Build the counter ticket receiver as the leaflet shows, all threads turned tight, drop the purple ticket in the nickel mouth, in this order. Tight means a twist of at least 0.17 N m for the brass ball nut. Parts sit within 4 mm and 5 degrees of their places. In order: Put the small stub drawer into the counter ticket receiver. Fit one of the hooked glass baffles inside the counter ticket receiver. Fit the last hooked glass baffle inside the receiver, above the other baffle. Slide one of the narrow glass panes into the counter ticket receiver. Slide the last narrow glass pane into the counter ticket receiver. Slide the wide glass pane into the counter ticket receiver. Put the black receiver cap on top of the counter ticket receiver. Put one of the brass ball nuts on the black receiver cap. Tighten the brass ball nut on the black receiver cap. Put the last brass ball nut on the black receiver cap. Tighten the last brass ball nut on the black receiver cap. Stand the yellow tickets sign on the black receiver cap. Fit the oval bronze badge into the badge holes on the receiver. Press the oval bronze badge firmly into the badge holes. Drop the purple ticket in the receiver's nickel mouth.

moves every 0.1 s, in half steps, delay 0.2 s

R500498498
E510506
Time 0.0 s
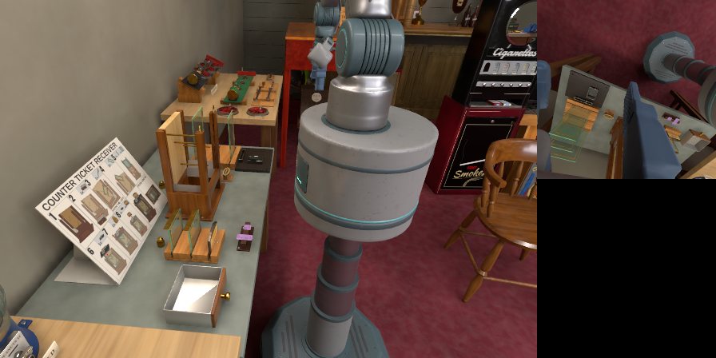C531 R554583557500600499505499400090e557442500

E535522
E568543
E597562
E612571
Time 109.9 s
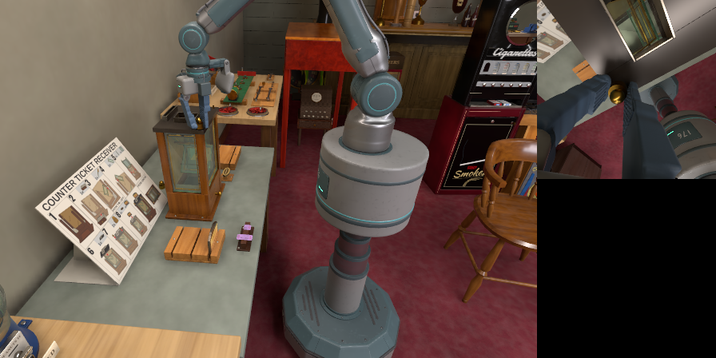C531 R454594486501600500580499560024e534476489

R505498496499540502500
R505498493499568502500
R505498491499594502500
R502498488499610502500
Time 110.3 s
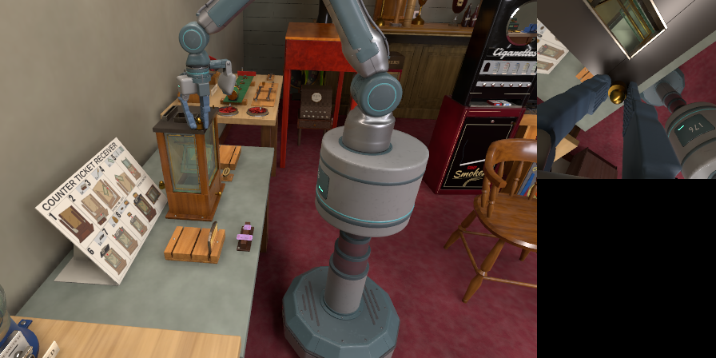C531 R455594485501600500594499535024e534476488

R500498488500614502500
R497498488498614502500
R495498489499614502500
R493498490499614503500
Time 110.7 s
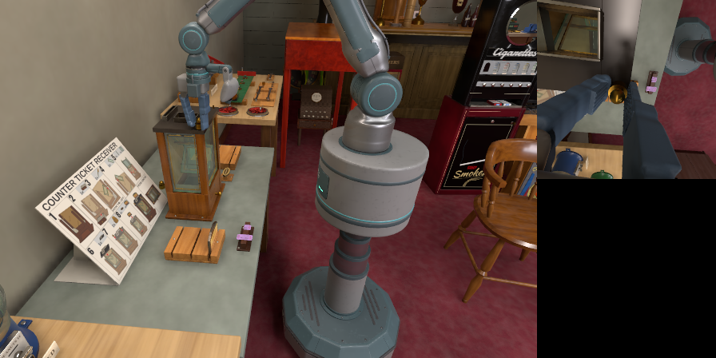C531 R455594483501600500589499454023e534476487

R489498493500616503500
R488498496500616503500
R487498498501614503500
R487498501501614502500
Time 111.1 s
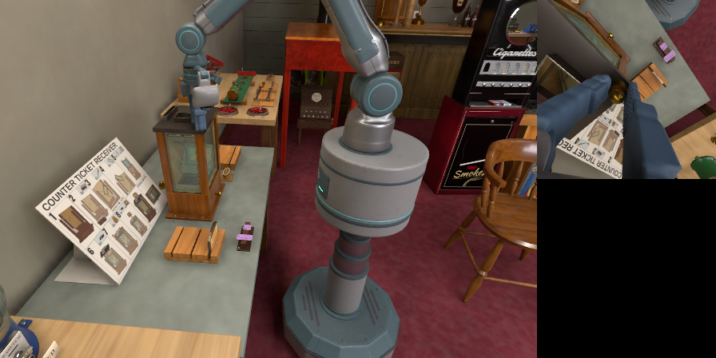C531 R453594481501600500522499403024e532477487

R488498504500614502500
R489498506500614502500
R491498509501614502500
R493498510501614502500
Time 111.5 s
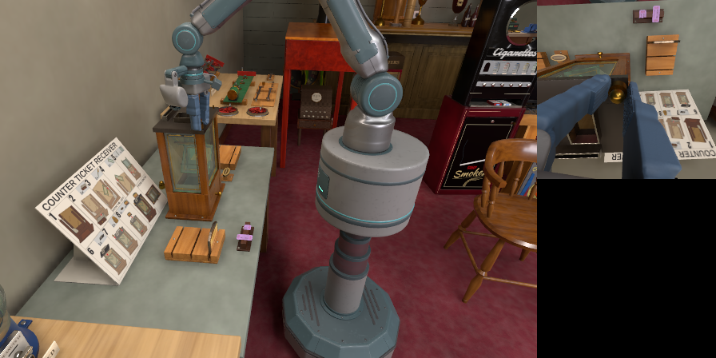C531 R450594482501600499433500426023e531478487

R495498512501614501500
R498498515500616500500
R502498515500616500500
R503498514500614500500
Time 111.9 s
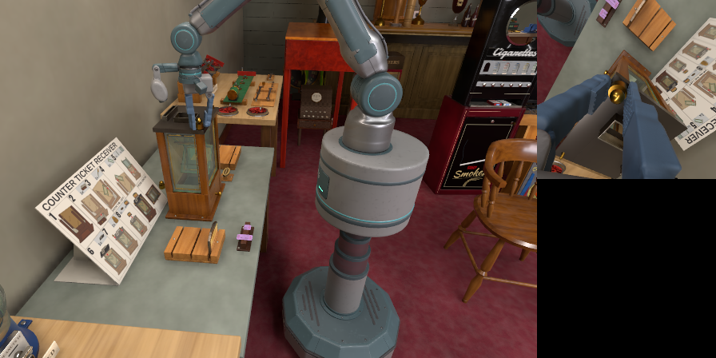C531 R449594484500600499400500492024e530479488

R506498513502614500500
R508498510502604499500
R508498509500582500500
R505498506500554500500
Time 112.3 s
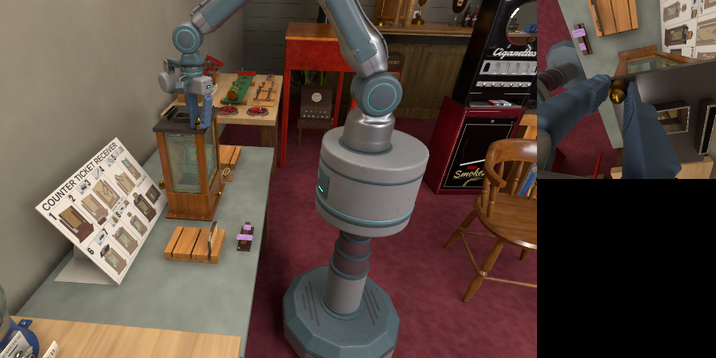C531 R450594486500600500427500568023e531478489

R505498504500524500500
hold
hold
R502498501500500500511
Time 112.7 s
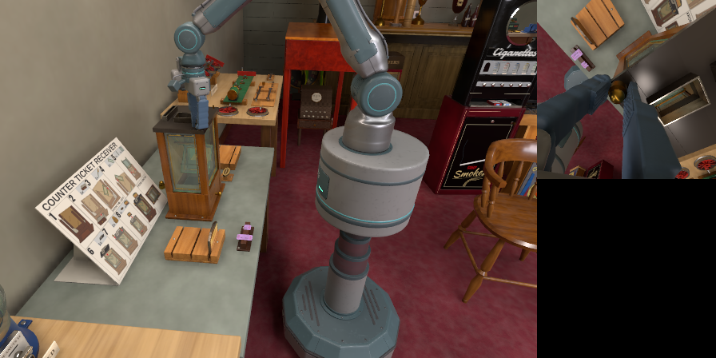C531 R450594486500600500446500584023e531478489

hold
hold
hold
R503496502
R502496504
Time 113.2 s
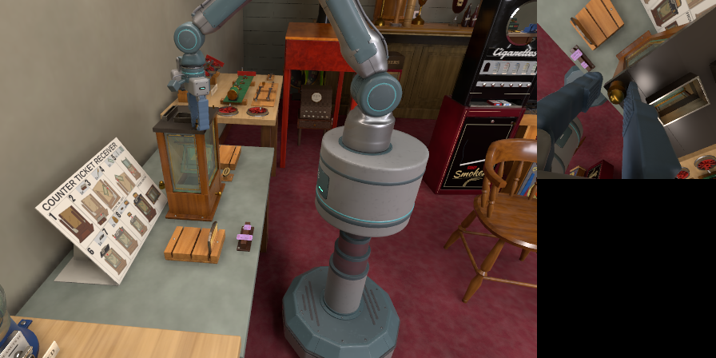C531 R450594487500600500446500584035e531478489

R498498506500496500500
R496498502500474500500
R495498497500446500500
R494498491500418500500
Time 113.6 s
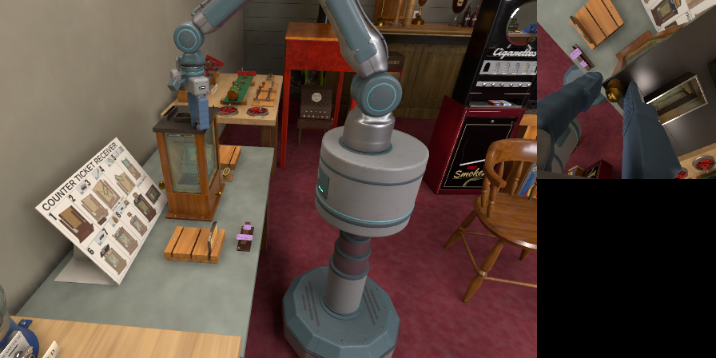C531 R449594487500600500435500576035e531478489

R496498487500398500500
R497498485500390500500
R500498485500388500500
R501498485500386500500
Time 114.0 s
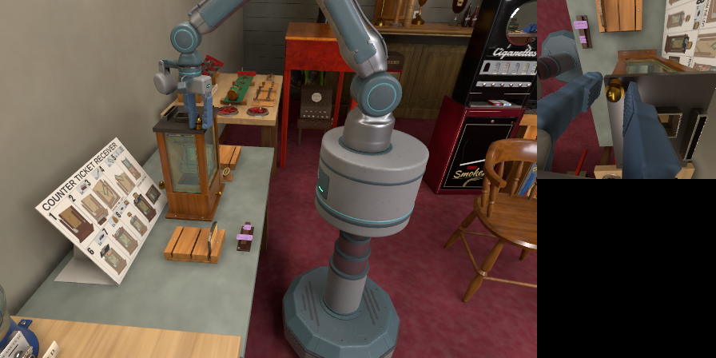C531 R448594485500600500401500511035e529479488

R504496484500386502500
R509496486500386502500
R512496488500388500500
R514498491500388500500
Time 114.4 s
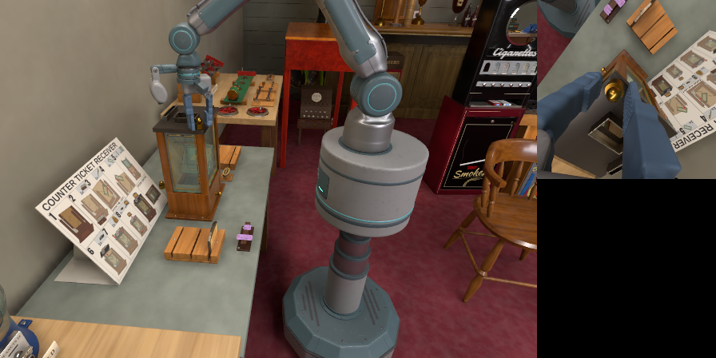C531 R449594482500600500420500440035e530479487

R515498493500388500500
R518498495500388500500
R518498499500386500500
R518498502500386500500
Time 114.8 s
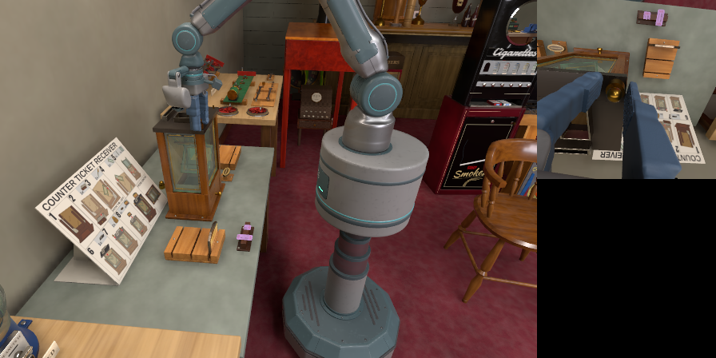C531 R452594480500600500491500400035e532478486

R515496506502388500500
R514498509502388501500
R514498511500386500500
R512498514500386500500
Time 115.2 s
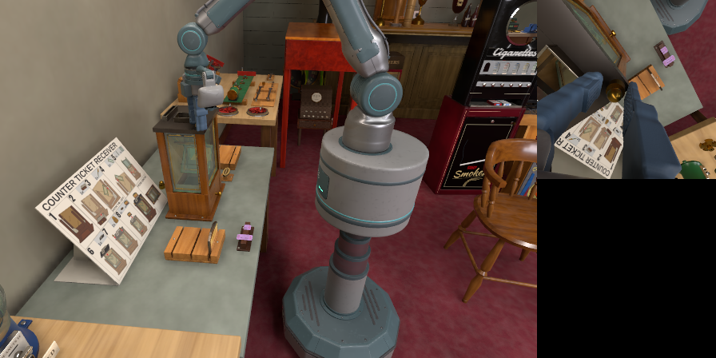C531 R455594481500600500569500428035e534476487

R508498516500388500500
R504498516502388499500
R500498514502390500500
R498498510500408500500
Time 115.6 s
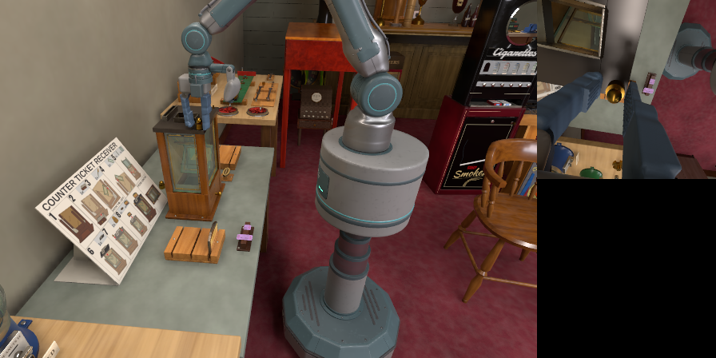C531 R456594484500600500600500504035e535476488

R495496505500432500500
R495496502502462501500
hold
hold
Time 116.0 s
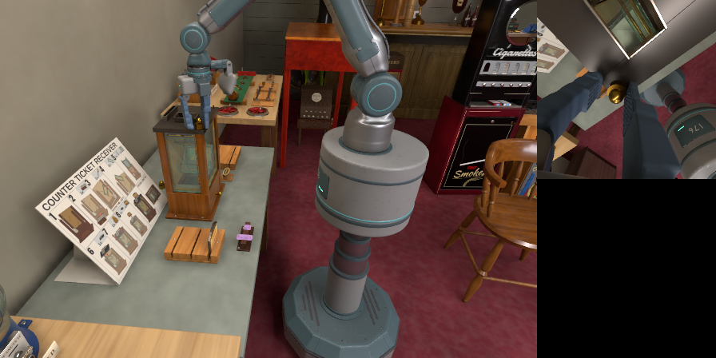C531 R455594486501600500584499554035e534476489

R501498498500500500465
hold
hold
R503498499499502502500
hold
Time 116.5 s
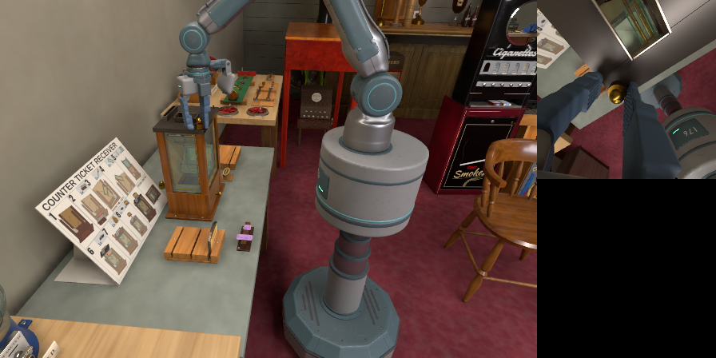C531 R455594486501600500584499555026e534476489

hold
R503498499499504502500
R504498498499526502500
R503498495499554502500
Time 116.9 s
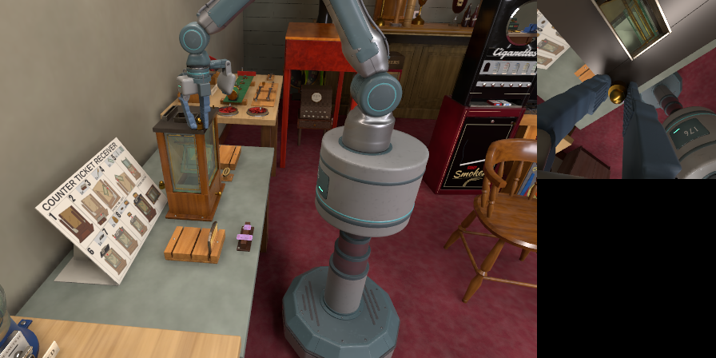C531 R455594485501600500585499553023e534476489

R505498491499582502500
R502498488499602502500
R500498488498612502500
R498498488498614502500
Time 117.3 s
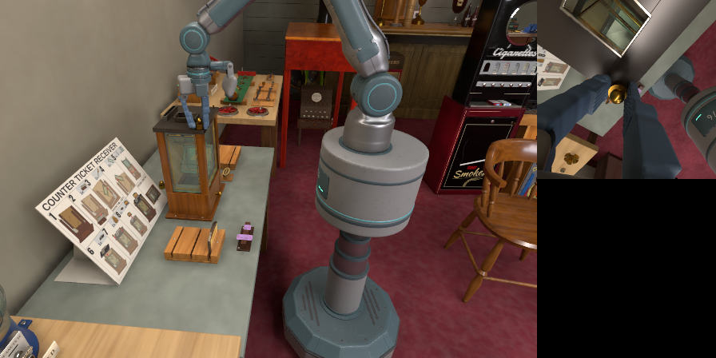C531 R455594484501600501600499499023e534476488

R495498489498616502500
R493498490499616503500
R492498493498614501500
R490498497499614502500
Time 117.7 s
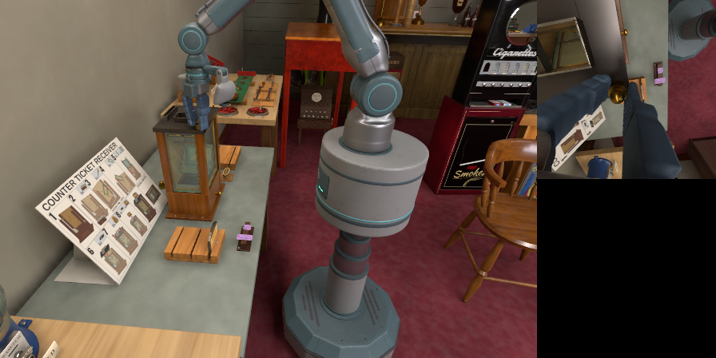C531 R454594482501600500572500431023e533477487

R489498499499614502500
R489498501499614502500
R488498503500614502500
R489498506500616502500
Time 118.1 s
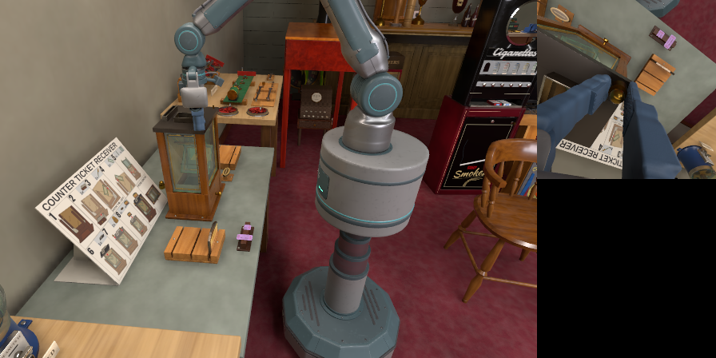C531 R452594481501600500495500400023e531478487

R490498508501616502500
R492498510501614502500
R495498511501614501500
R497498512500614500500
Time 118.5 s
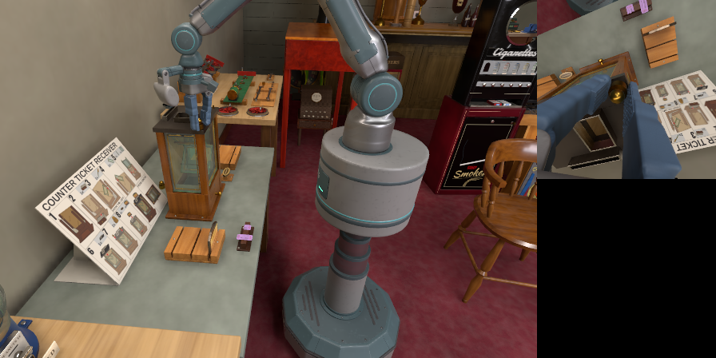C531 R450594482501600500420500439023e530479487

R500498513500614500500
R502498514500614500500
R505498514502616500500
R508498512502612499500
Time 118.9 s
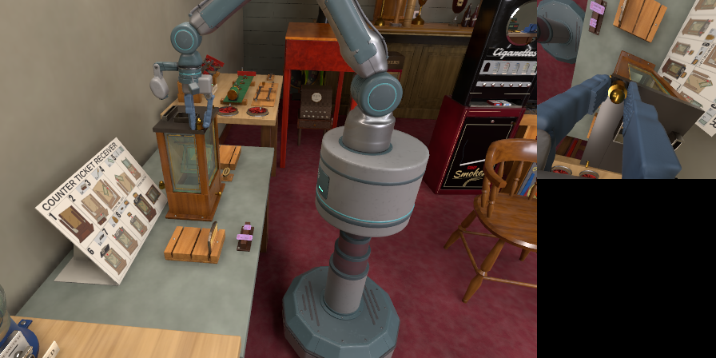C531 R449594485500600499402500520023e530479488

R508498509500592500500
R508498506500570500500
R505498504500540500500
hold
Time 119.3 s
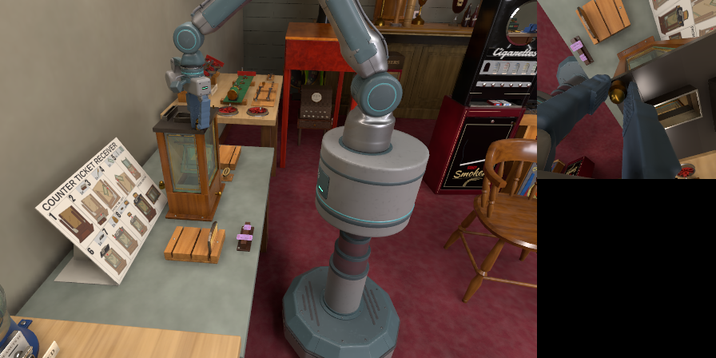C531 R450594486500600500442500582023e531478489

hold
hold
R502498501500498500511
hold
hold
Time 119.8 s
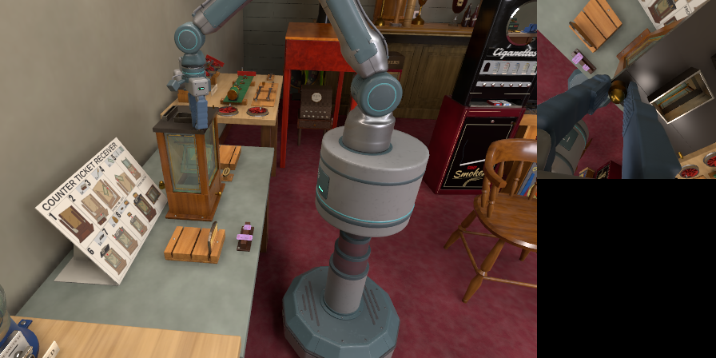C531 R451594487500600500452500588023e531478489

hold
hold
hold
R501496503
R499496506
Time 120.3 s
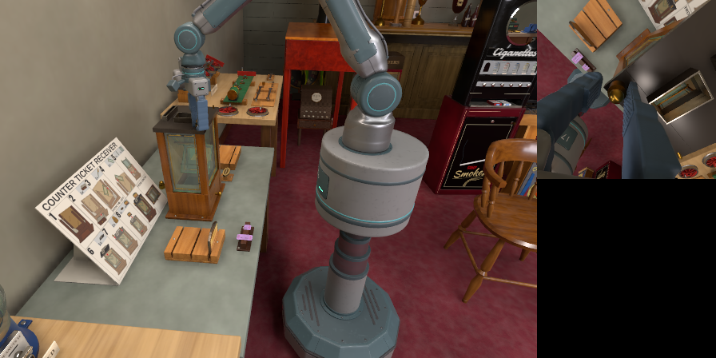C531 R451594487500600500452500587035e531478489

R497498505500486500500
R498498499500462500500
R496498495500434500500
R493498490500408500500
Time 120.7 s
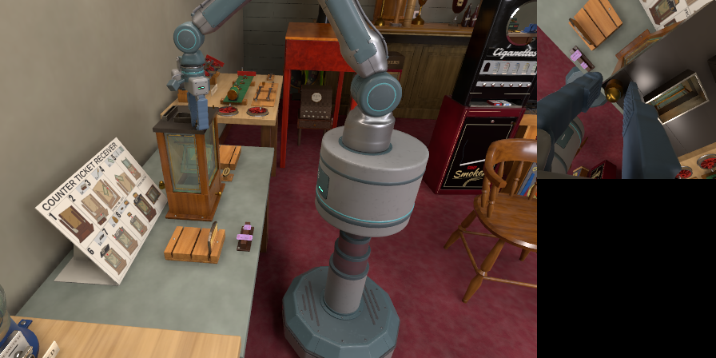C531 R450594487500600500441500580035e531478489

R493498487500394500500
R497498485500388500500
R500498485501388502500
R503496485500388502500
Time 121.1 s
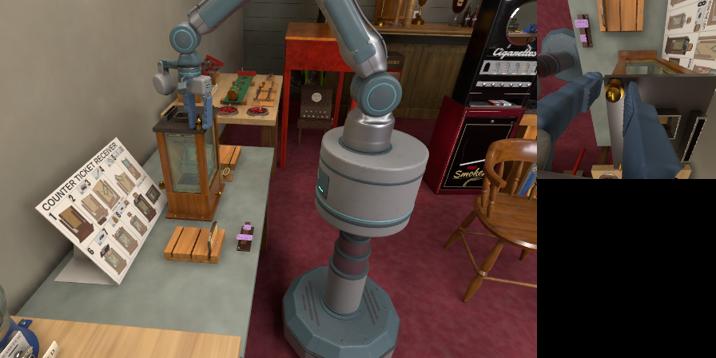C531 R448594485501600500402501518035e529479488

R506496484500388500500
R510498486500388500500
R511498487500390500500
R515498491500390500500
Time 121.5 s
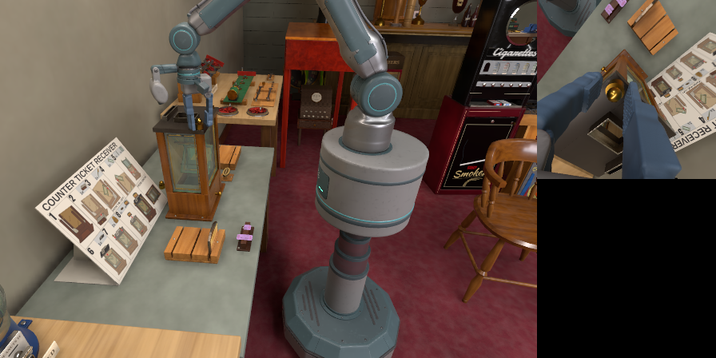C531 R449594481500600500428500431035e530479487

R516498494500388500500
R516498496500388500500
R516496499500388500500
R518498503500388500500
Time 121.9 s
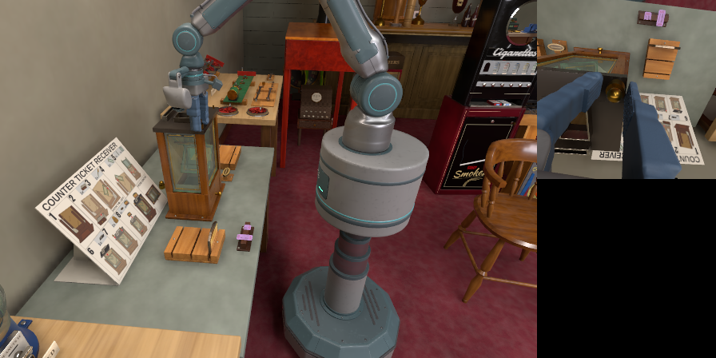C531 R452594480500600500492500400035e532478486

R517498506500388500500
R516498508500388500500
R513498510500390500500
R510496513501390501500
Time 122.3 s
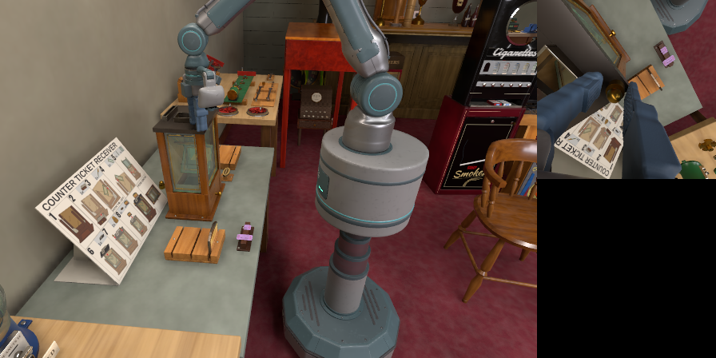C531 R455594481500600500569500428035e534476487

R507496514503388501500
R504498516502388499500
R501500516500388500500
R499498516500388500500
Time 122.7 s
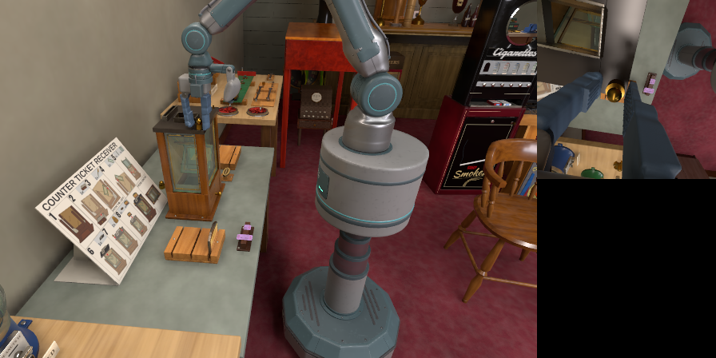C531 R456594484500600500600500503035e535476488

R497496514502388500500
R494496513502388501500
R491498508500400500500
R490498501500420500500
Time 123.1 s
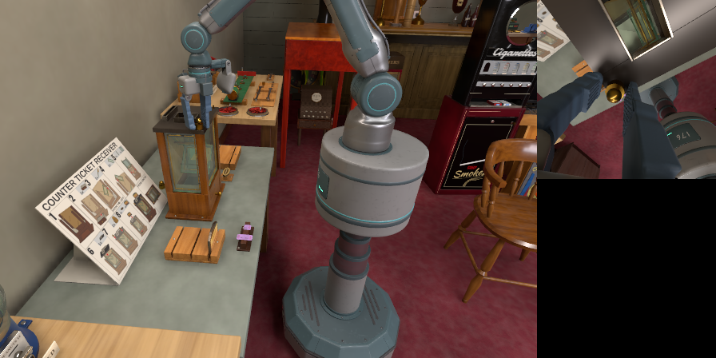C531 R454594487500600500557500582035e534476489

R494498497501448502500
R499498496501476502500
hold
hold
